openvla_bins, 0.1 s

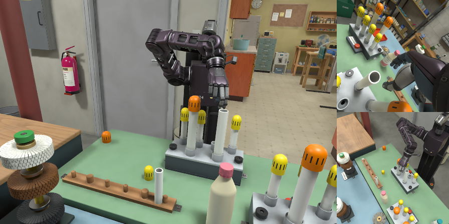R 175 -33 767, -3 93 37, 6 37 -93, 47, tips 13 9 104, 20 69 105, 5 69 105, -9 34 54, -18 33 48. Base. Camera 1451, 3 -93 -37

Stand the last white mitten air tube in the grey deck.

114 135 120 128 128 128 145 128 128 128 128 128 128 128 128 128 128 128 128 128 128 128 128 128 128
